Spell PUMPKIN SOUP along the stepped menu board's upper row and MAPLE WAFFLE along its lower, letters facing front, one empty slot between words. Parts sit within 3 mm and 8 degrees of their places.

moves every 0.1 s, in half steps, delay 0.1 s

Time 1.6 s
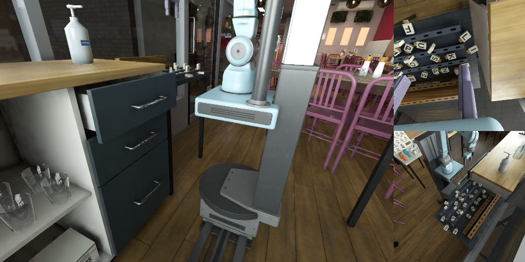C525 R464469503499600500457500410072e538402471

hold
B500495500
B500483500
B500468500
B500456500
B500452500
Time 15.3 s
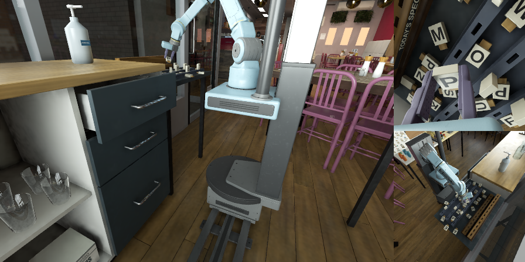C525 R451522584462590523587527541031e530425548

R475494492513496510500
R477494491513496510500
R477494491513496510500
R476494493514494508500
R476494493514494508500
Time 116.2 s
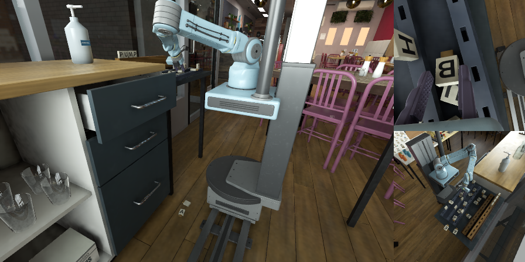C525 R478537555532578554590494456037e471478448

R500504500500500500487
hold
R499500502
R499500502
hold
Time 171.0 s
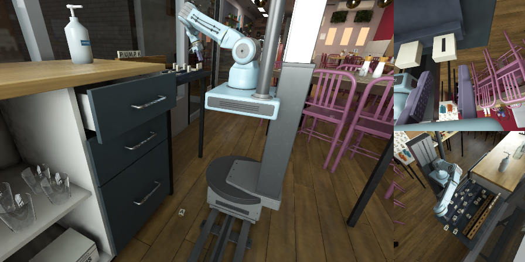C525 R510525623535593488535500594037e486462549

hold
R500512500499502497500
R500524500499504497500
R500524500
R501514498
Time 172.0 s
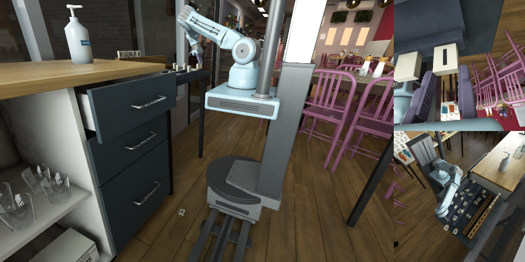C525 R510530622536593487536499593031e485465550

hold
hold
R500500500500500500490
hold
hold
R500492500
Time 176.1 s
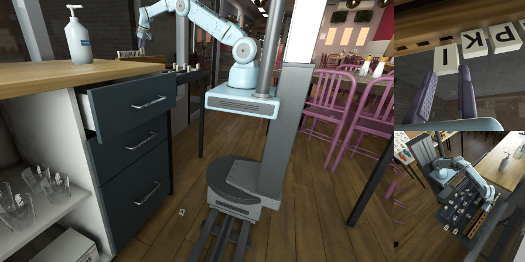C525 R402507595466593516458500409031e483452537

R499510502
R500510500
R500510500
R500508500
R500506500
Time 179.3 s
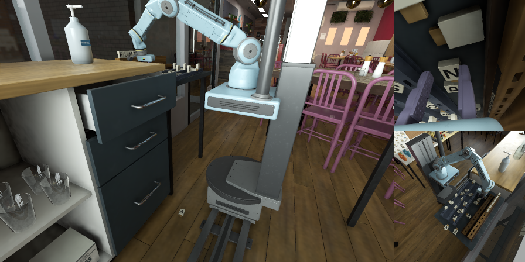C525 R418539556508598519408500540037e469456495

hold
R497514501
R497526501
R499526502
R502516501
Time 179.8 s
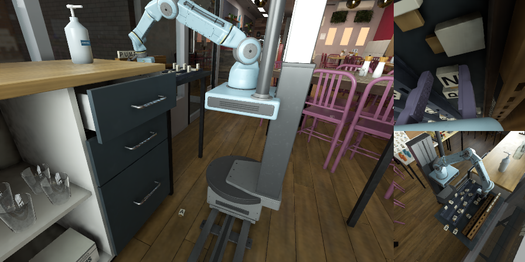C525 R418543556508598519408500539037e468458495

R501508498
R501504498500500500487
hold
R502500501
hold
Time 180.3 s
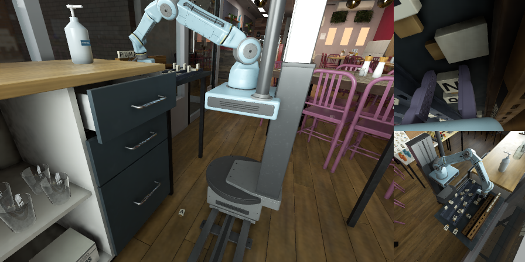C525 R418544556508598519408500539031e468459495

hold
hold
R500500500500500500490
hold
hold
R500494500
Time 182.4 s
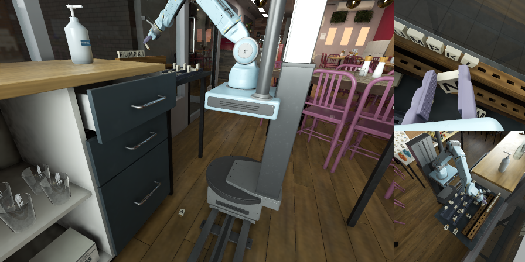C525 R412495593420557516499471596031e495431523

R496496554484532542500
R495496555483534544500
R496496558482536545500
R498502555484532542500
R496518537490522529500
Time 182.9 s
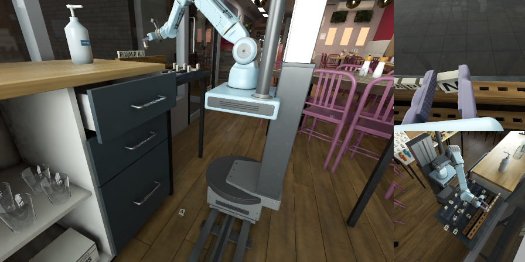C525 R411494608411526536536494593031e492437530

R494532522495514516500
R492544509499506506500
R492544505
R493530503
R497512501
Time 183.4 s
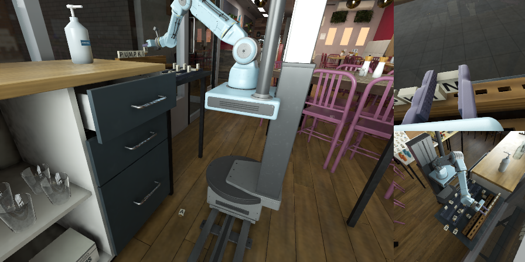C525 R409504611411521541542499591031e487445532

hold
R500502500
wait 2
R500502500
R502506501
R502510501
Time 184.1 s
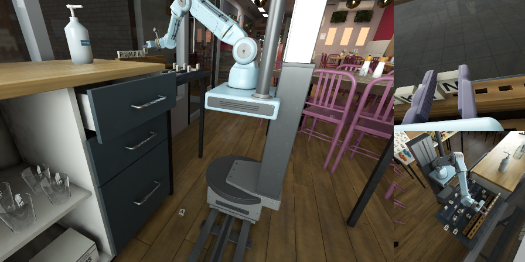C525 R409505611411521541542499591031e486446532

R502510501
R500510500
R500510500
R500508500
hold
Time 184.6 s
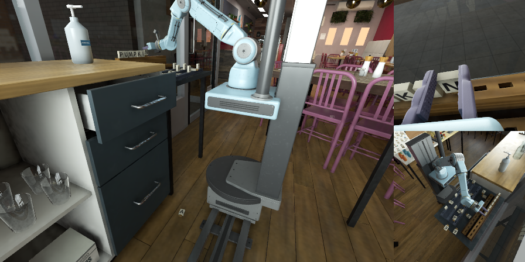C525 R410508611411521541542499591031e485447533

R500502500500500500510
R500502500500500500506
hold
hold
hold
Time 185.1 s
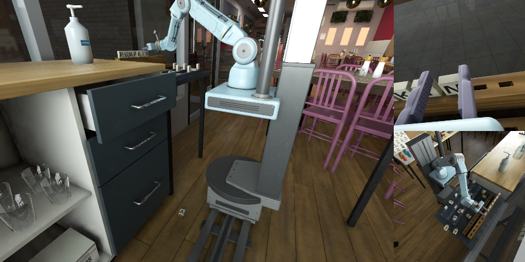C525 R410508611411521541542499591037e485447533

hold
R501494498
R505488496
R508484491504496500500
R511484486512488500503
R514486473528472500500
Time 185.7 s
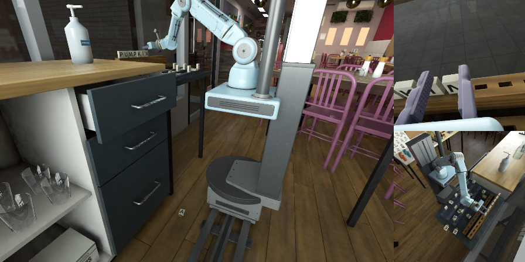C525 R411505609410519538538495592037e487445532

R519492460542456500500
R521498450551446500500
R525500443557440502500
R529500440559438503500
R530500441560436501495
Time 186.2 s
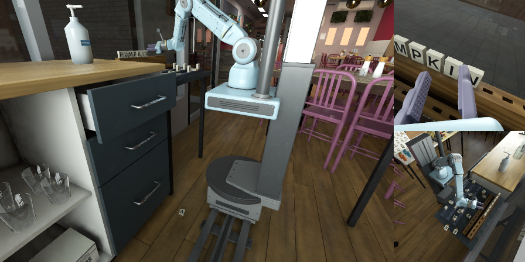C525 R417504595401510496492450586040e490446538

R531502441560436501500
R531504441560438501500
R533504441560438501500
R534506443560436501500
R535514446558438500500
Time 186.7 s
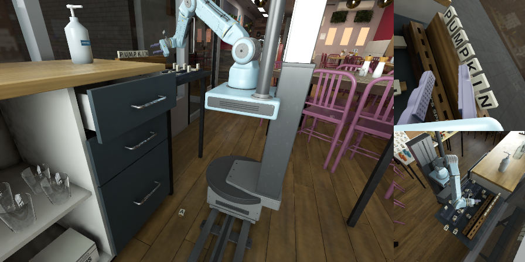C525 R426505579417526451456416530035e496444544

R537524445560436501500
R537532445560436501500
R534540451561438499500e493484473
R534544451561438499500
R534546451560438501500
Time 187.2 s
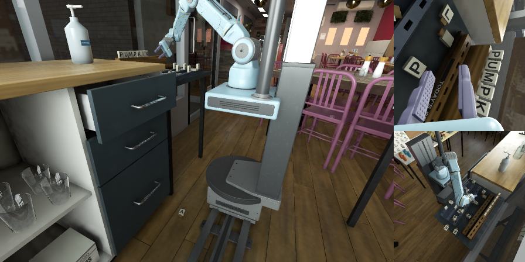C525 R436514565453561436460421454035e496439539

R537544454558438500500
R536544456561438499500
R535544458560440501500
R534544460560440501500
R533540461559440498500e497470416
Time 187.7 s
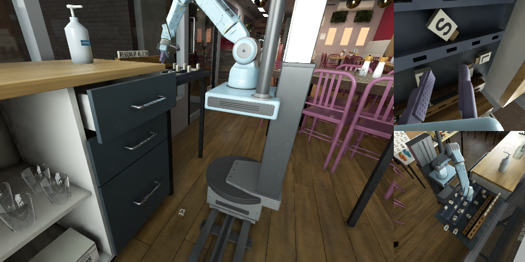C525 R445527553483591462503462408035e495431523

R530538462557442499500e498472415
R524532468548452501500
R521524477538464499500
R510520487522480499500
R503518495510490499500
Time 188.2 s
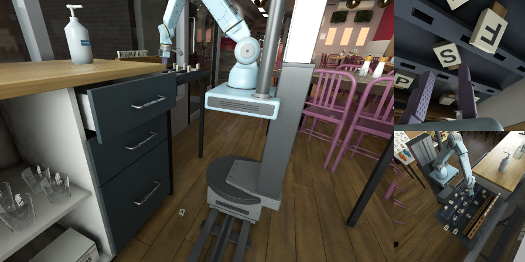C525 R451535546493600496541499409035e495426506

R500516500
R500514500
hold
hold
hold
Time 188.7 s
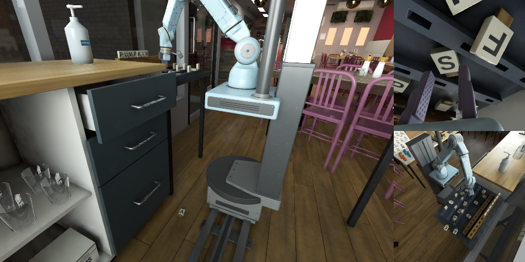C525 R451537546493600497543500410035e494427507

R500516500502500501500
R500532500
R500530500
R499518502
R500508500
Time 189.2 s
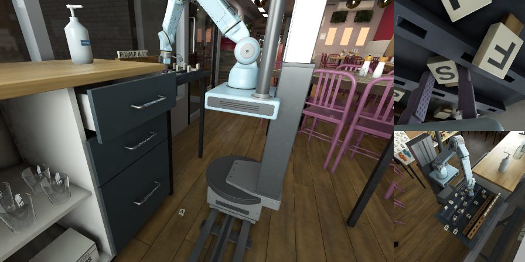C525 R451543546493600498543501410035e491430508

R500504500500500500489
R499502502
hold
hold
hold
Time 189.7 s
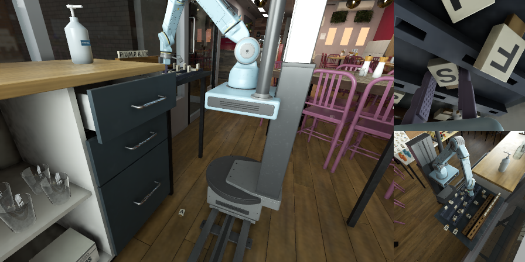C525 R451543546493600498543501410031e491430509

hold
R500500500500500500490
hold
hold
R500500500500496500500
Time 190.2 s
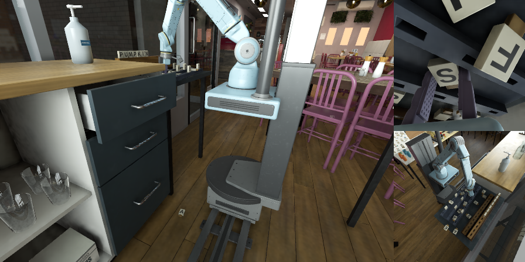C525 R451543546493600498543501410031e491430509

R502500501500488500500
R501500503500482500500
R502500504500482500500
R502496501500488500500
R500492500500494500500
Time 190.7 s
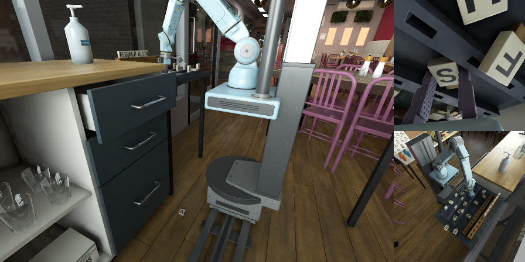C525 R451543547494600497554501416031e492429511

R500490500
R500488500
R500488500
R500488500
R500490500
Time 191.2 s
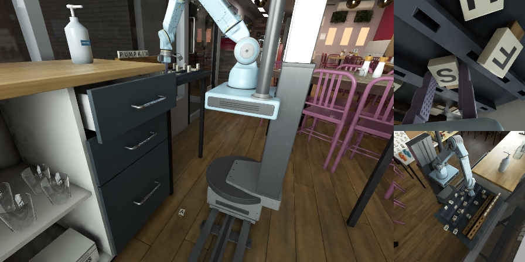C525 R451540547494600497555501416031e494428510

R500488500
R500492500
hold
hold
R500494500
R500488500502500501500
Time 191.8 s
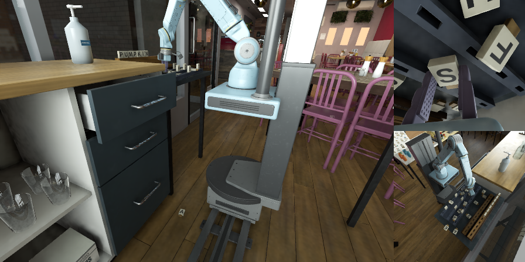C525 R452538547494600497555501416031e495427509

R498484508506496501500
R494482522513488501500
R485480549528476500500
R477480573543464502500e487508476
R470478589554454504500
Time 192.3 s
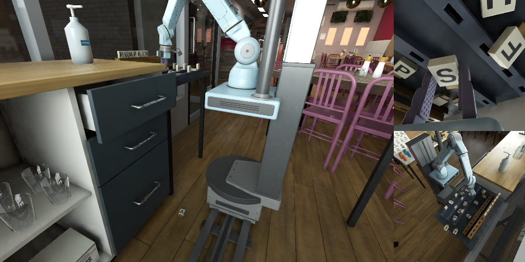C525 R449533554492599512565514426031e494426506

R465474601561448504500
R464472602562446505500
R463470601562444505500
R464468599562446505500
R461468600562446505500
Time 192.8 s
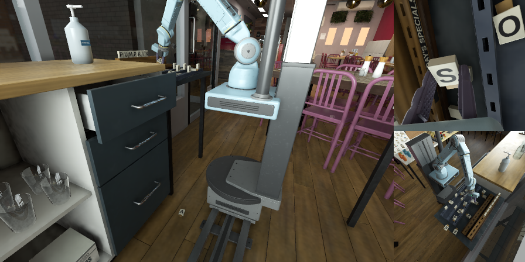C525 R440525581472579554588544483031e489431504

R459468599562444505500
R461468600564444506500e472542551
R461468596564444506500
R462468591561446506500
R463468590560446505500
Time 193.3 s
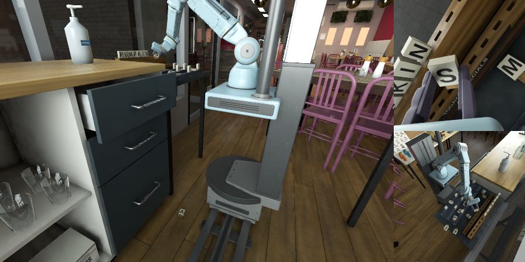C525 R429516607436540566577536553031e482443518

R464468591560446505500
R470472578552452506500
R476480560544462505500
R484492539528476503500
R488506521513490501500
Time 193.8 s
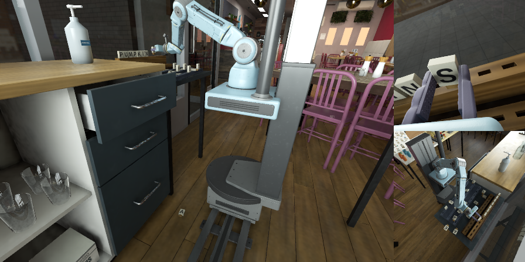C525 R420510627411510545545503589031e482458540

R490510508504496500500
R492510505
hold
hold
hold
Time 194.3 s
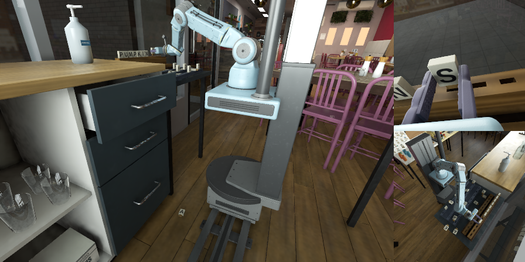C525 R418511629410508542542500591031e481461542

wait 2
R498502499
R498506496502498501500
R499508497
R500510500
R500510500
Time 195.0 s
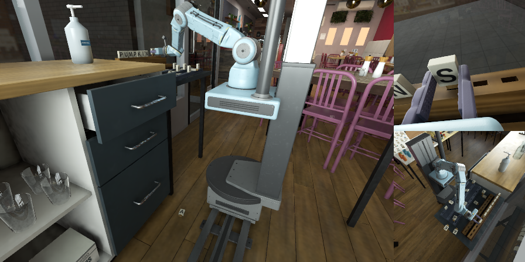C525 R418513629409507542542500591031e481462542

R500512500
R500512500
R500510500
R500506500
R500504500500500500510
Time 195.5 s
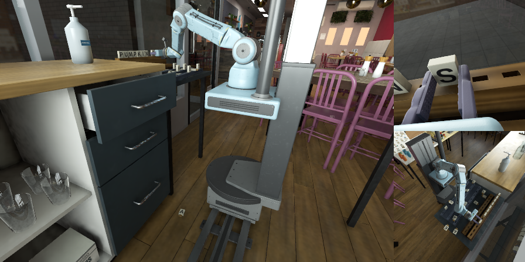C525 R418516629409507542542500591031e481464543

R500502500500500500506
hold
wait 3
R505498499
R512496496
R519494492499500497500
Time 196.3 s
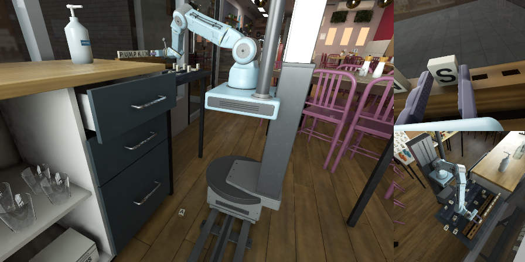C525 R419516628409507542542500591037e481463543

R522496490499500495521
R525504482495498485500
R528516473490496473500
R539526458486494457500
R548530447483492443500e493460445
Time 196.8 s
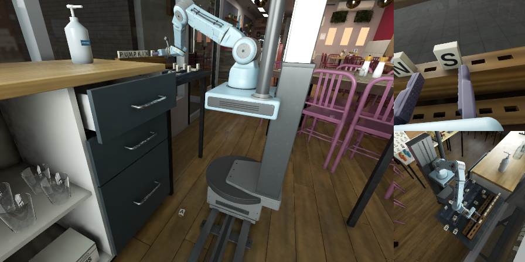C525 R427518622412529538539497592058e482455537

R556532442481490438500e479476434
R557534441480492437500e465502430
R558534442480492437500e469508435
R559534440479492434500e478506447
R566534437478492431500e480508455
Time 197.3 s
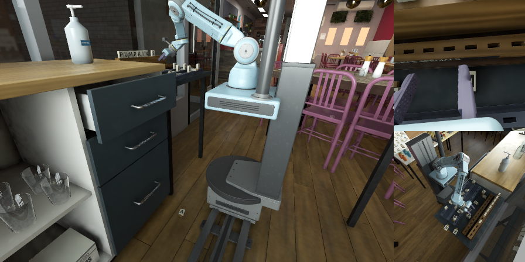C525 R441526607438575523529495596058e476453520

R567532435478490431500e476516458
R567530435478490431500e475526464
R556524445480492439500
R541518459485496456500
R524518479492498474500
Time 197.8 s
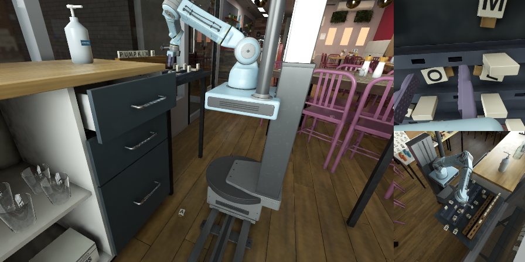C525 R459534590494600502519499598058e470458511

R508518491
R502516497
R500512500
hold
hold
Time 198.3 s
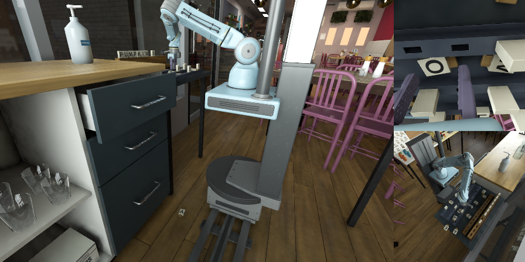C525 R460537589498600501519500598058e469460511

hold
R499516497497500498500
R498532496498498496500
R498528496499498497500
R499516497
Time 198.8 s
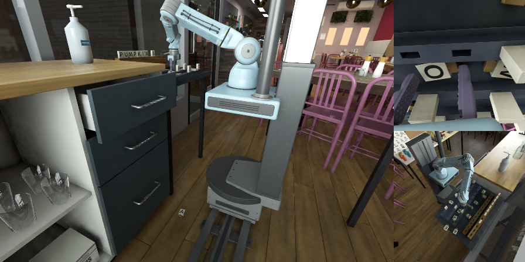C525 R460542588500600499518501598058e468463512

R501508498
R500506500500500500487
R499502497
hold
hold
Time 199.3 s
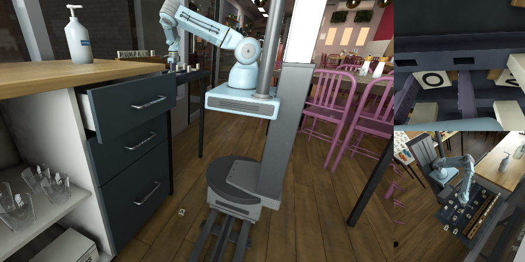C525 R460543588500600499518501598052e467464511

hold
hold
R500500500500500500490
hold
hold
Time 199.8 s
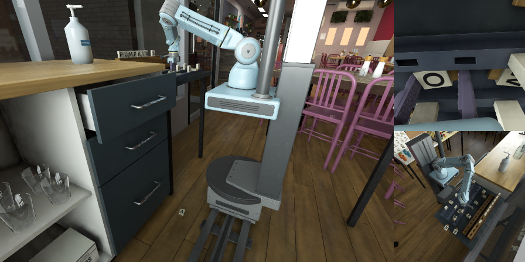C525 R460543588500600499518501598052e467464511

R500492500
R500482500
R500470500500502500500
R496466502500506500500
R487474511500520500500
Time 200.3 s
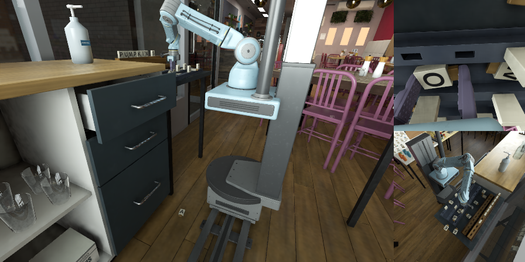C525 R460539588500600499519501598052e469461511

R478488517500534500500e498510515
R479504515500534500500
R484512511500524500500
R491512507500512500500
R498510503
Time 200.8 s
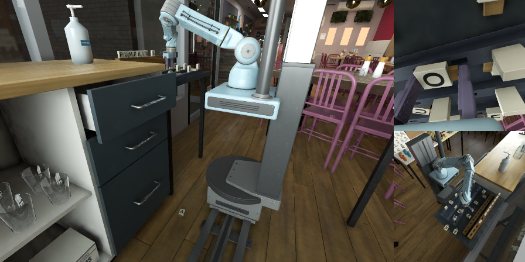C525 R455538591500600499542501591052e468464514

R500506500
R500504500502500501510
R500502500500500500506
R500500500500500500500
R500500500
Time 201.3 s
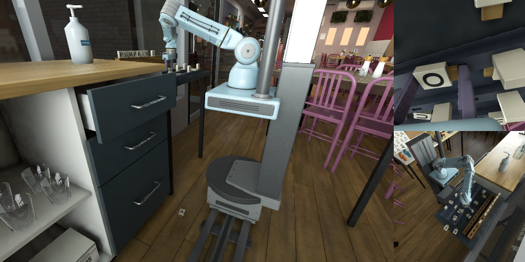C525 R455539591500600500543500590058e468464514

hold
hold
hold
R500494500
R502488501
R500482500500494500500
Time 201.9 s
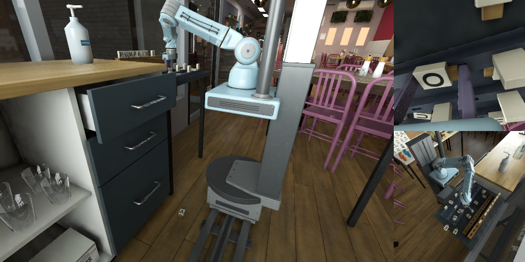C525 R455538591500600500543500590058e468463514

R498478499501486498479
R492478493501464494500
R487480487502440492500
R481484481504422489500
R480486479505412487500e490504462
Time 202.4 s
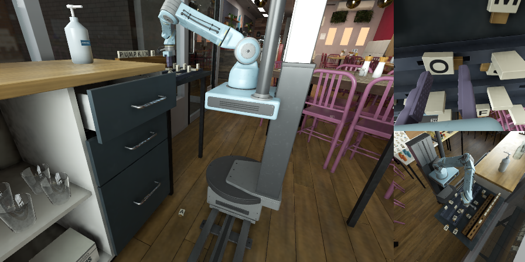C525 R453533589504600502509498600037e468461510

R477490477505404487500e488508458
R478494478505404487500
R478498478505406487500
R479500480505414487500
R483500485503432490500
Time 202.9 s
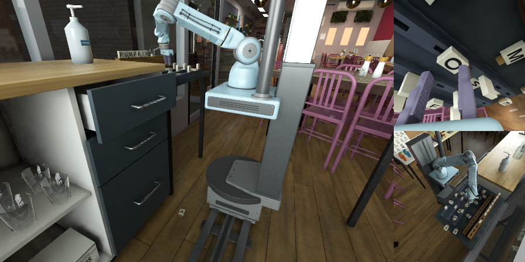C525 R447531583509599514428497569037e466462499

R488502488504454493500
R494508494502474497500
R497514498501490498500
R500514500
R500510500500500500500
